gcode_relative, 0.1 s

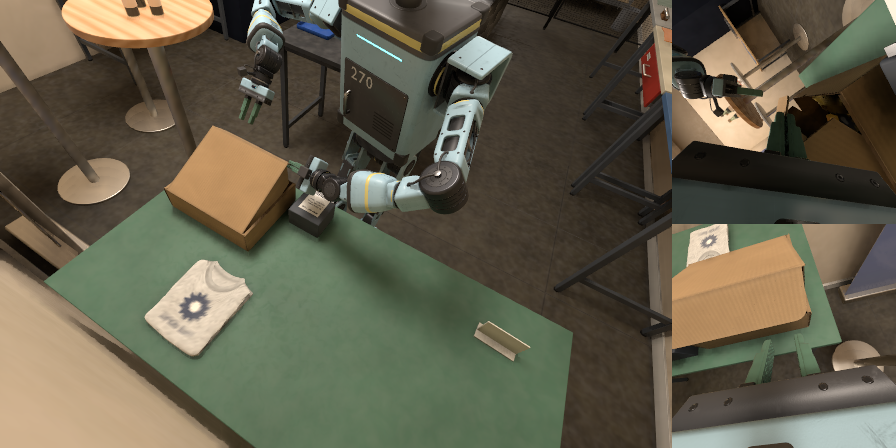R 372 -306 185, 65 17 -74, 26 -97 0, 30. L 381 -45 164, 4 -97 -26, 70 21 -68, 2. Base. Camera 856 548 900, -46 -36 -81, -72 69 10

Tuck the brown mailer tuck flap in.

T2 G91 G1 X1.1 Y0.1 Z-3.7 A0.9 B-2.9 C0.0 S0.0
